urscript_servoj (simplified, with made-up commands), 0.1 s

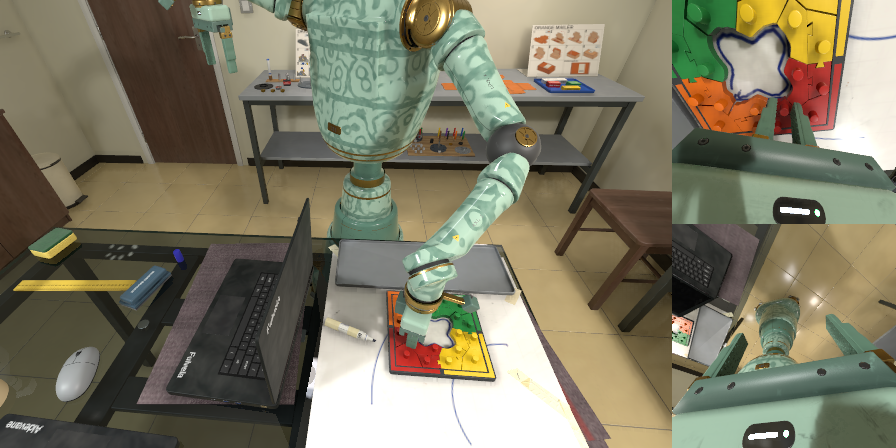R joints 121 39 -98 114 -103 110 -141, 386 -144 1207, 0 0 -100, 0 -100 0, 110. L joints 17 55 -31 70 83 -79 137, 373 514 775, 0 0 -100, 91 41 0, 21. Torso joints 409. Base. Camera 734 708 1390, -49 -60 -63, -76 65 -3
right: servoj([2.1079, 0.6723, -1.7027, 1.9910, -1.7928, 1.9156, -2.4653])
right: rq_move(0)
left: servoj([0.2981, 0.9619, -0.5365, 1.2285, 1.4498, -1.3810, 2.3840])
left: rq_move(207)
set_torso([0.409])
set_base([0.000, 0.000, 0.0000])

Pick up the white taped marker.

left: servoj([0.2953, 0.9750, -0.5341, 1.2484, 1.4597, -1.3912, 2.3976])
left: rq_move(196)
set_base([0.000, 0.000, -0.0002])
